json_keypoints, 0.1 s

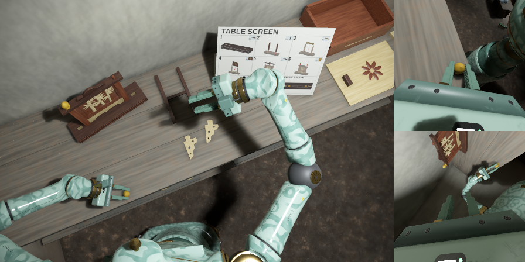R 546 -155 388, -4 91 -40, -58 -35 -74, 30. L 343 142 21, -15 -69 -71, -98 20 1, 24. Base. Camera 243 -131 1212, 26 -2 -96, -10 -99 0
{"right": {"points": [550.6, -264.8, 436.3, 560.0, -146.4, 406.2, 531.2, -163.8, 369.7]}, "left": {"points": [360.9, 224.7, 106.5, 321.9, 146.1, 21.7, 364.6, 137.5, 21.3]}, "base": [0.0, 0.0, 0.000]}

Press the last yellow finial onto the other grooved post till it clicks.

{"right": {"points": [550.5, -264.8, 436.4, 559.9, -146.4, 406.3, 531.1, -163.8, 369.8]}, "left": {"points": [360.5, 224.7, 106.8, 333.2, 143.8, 21.9, 352.8, 139.9, 21.7]}, "base": [-0.1, 0.1, 0.000]}
